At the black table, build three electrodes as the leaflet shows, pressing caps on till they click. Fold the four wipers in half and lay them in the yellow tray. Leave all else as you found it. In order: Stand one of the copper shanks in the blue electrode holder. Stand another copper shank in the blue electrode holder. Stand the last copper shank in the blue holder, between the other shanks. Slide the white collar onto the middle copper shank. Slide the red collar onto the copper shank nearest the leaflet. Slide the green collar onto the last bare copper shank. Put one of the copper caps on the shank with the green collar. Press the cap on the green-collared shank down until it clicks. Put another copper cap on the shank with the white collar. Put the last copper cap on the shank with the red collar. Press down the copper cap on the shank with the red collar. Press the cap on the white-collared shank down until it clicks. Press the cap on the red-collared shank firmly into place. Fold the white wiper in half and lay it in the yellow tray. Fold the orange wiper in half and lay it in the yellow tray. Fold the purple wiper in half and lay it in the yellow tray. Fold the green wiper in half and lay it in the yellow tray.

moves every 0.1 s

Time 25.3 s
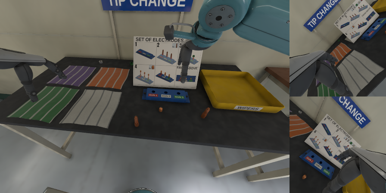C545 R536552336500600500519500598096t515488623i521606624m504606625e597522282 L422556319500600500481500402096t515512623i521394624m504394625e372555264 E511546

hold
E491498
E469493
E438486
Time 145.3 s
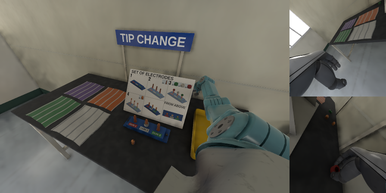C537 R588630421512599508445500583021t515530624i521565625m503566625e578576331 L383583241500600500557500418041t515481624i521425625m504425625e395551150 E454537

R500481499
R501477499
R503475497
R507474493
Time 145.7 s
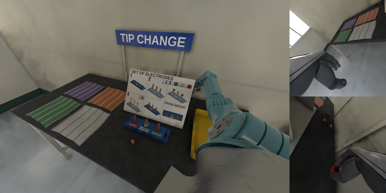C537 R589620421512599509445500583021t515530624i521565625m503566625e581576330 L383583241500600500557500418041t515481624i521425625m504425625e395551150 E454537

R511476489
R515478485
R518481482
R520482480
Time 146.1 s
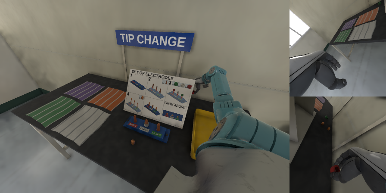C537 R595611415512599509445500583021t515530624i521565625m503566625e586577325 L383583241500600500557500418041t515481624i521425625m504425625e395551150 E454537

R520483480
R518484482
R515486485
R513489488
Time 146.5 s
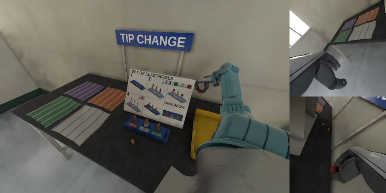C537 R603604407512599509444499583021t515530624i521565625m503566625e591578321 L383583241500600500557500418041t515481624i521425625m504425625e395551150 E454537

R511491490
R508493492
R505495494
R503498497
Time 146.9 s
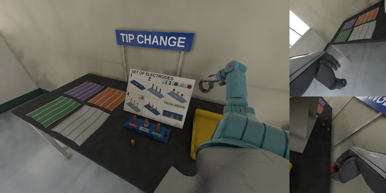C537 R606601403512599509444500583021t515530624i521565625m503566625e592577320 L383583241500600500557500418041t515481624i521425625m504425625e395551150 E454537

R501499499
hold
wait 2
B500501499
B501503495
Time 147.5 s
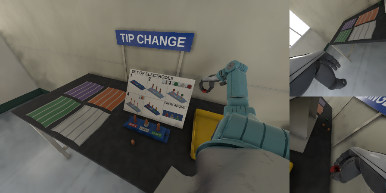C537 R607600403512599508445500583021t515530624i521565625m503566625e592577320 L383583241500600500557500418041t515481624i521425625m504425625e395551150 E454537

B501505490
Rt500517495m501492498 B501507484
B502510479
B503513474
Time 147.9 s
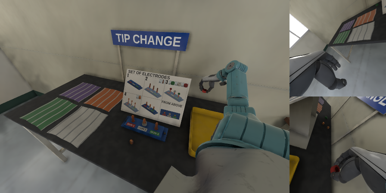C537 R607601403512599508445500583021t514530624i521565625m504566626e592577320 L383583241500600500557500418041t515481624i521425625m504425625e395551150 E454537

B504516469
B504518464
B504520459
B505522454
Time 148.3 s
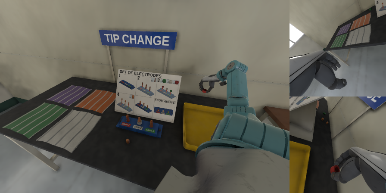C537 R607600403512599508444500583021t513529624i521565625m504566626e592577320 L383583241500600500557500418041t515481624i521425625m504425625e395551150 E454537

Rt503518495 B506524450
B507526446
B507528442
B508530439
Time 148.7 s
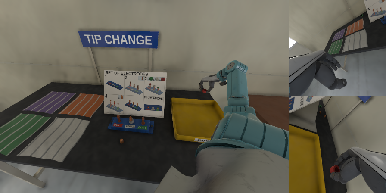C537 R607600403512599508444500583021t514529624i521565625m504566626e592577320 L383583241500600500557500418041t515481624i521425625m504425625e395551150 E454537

B508532435
B508534432
R500500500500501499500 B509535429
B510536426
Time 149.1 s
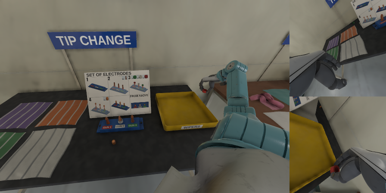C537 R607600403512599509445500583021t514529624i521565625m504566626e592577320 L383583241500600500557500418041t515481624i521425625m504425625e395551150 E454537

B510537423
B510538421
B511539420
B511539419
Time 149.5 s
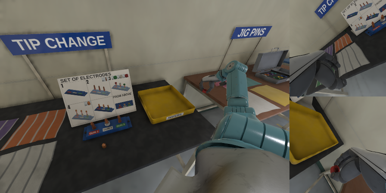C537 R607600403513599509445500584021t514529624i521565625m504566626e592578320 L383583241500600500557500418041t515481624i521425625m504425625e395551150 E454537

B511540418
B511540417
B511540416
B511540416
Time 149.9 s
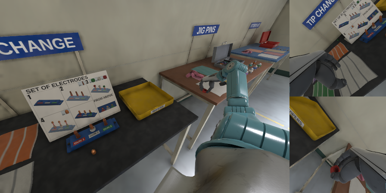C537 R607600403513599509445500584021t514529624i521565625m504566626e592578320 L383583241500600500557500418041t515481624i521425625m504425625e395551150 E454537

B511541417
B511540418
B511540418
B510539419
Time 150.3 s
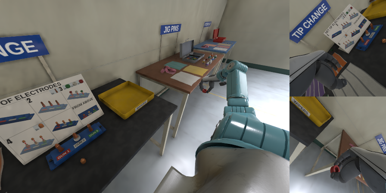C537 R607600403513599509445500584021t514529624i521565625m504566626e592578320 L383583241500600500557500418041t515481624i521425625m504425625e395551150 E454537

B510538421
B510537424
B510536426
B509535428
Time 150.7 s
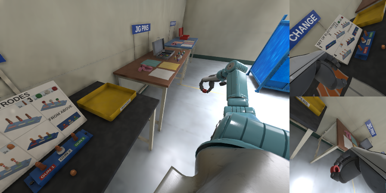C537 R607600403513599509445500584021t514529624i521565625m504566626e593578320 L383583241500600500557500418041t515481624i521425625m504425625e395551150 E454537

B509533431
B508532435
B507530438
B507528442
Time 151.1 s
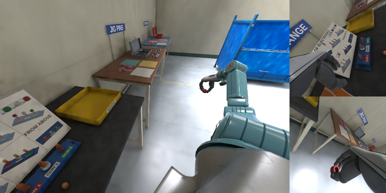C537 R607600403513599509445500584021t514529624i521565625m504566626e593578319 L383583241500600500557500418041t515481624i521425625m504425625e395551150 E454537

B507527446
B506525449
Rt503519494i499489497m500492497 B505522454
B505520459
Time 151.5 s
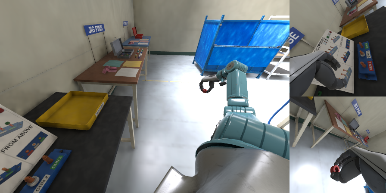C537 R607600403513599509445500584021t514529624i521565625m504566626e593578320 L383583241500600500557500418041t515481624i521425625m504425625e395551150 E454537

B504518463
B503516468
B503513473
B502510479
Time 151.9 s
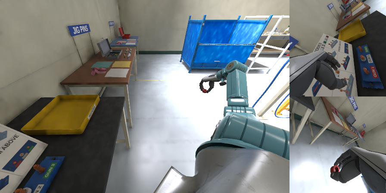C537 R607600403513599509445500584021t515529624i521565625m503566625e593578320 L383583241500600500557500418041t515481624i521425625m504425625e395551150 E454537

B502508484
B501506489
B500503494
hold
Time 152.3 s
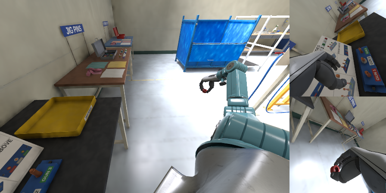C537 R607600403513599508445500584021t515529624i521565625m503566625e593578320 L383583241500600500557500418041t515481624i521425625m504425625e395551150 E454537

hold
hold
hold
E502500
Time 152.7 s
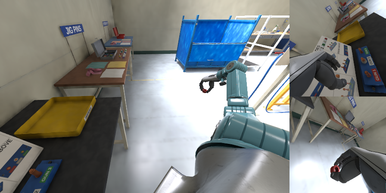C537 R607600403513599508445500584021t515529624i521565625m503566625e593578319 L383583241500600500557500418041t515481624i521425625m504425625e395551150 E454537

E515501
E540501
E571502
E602502
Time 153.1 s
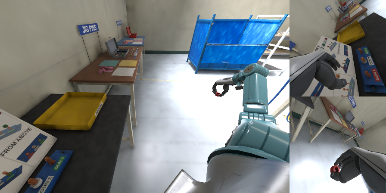C537 R631600386514599506458500591021t515529624i521565625m503566625e605577305 L386583259500600500544500410041t515481624i521425625m504425625e385551166 E462537

E627503
E644503
E650504
E647503
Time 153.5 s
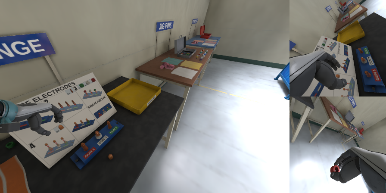C538 R691600303515599499508500600021t515529624i521565625m503566625e628577245 L415583312500600500495500400041t515481624i521425625m504425625e368551232 E492538

Rt501518495m501492497 E634503
E612503
E582502
E548501
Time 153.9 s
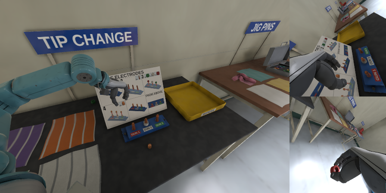C539 R698600181512599490564500577021t514529625i521565625m504566625e614577170 L478582348500600500438500421041t515481624i521425625m504425625e394550309 E527539

hold
hold
hold
hold
hold
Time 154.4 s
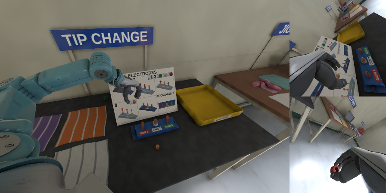C539 R694600166511599489570500572021t514529625i521565625m504566625e609577162 L487582349500600500432500427041t515481624i521425625m504425625e400550317 E531539

hold
R497500507500499500500 L496500500500499500500t500503500i500497500m500498500
R494499515500497500500 L492501500
R490498522500496500500 L488502500500498500500m500498500
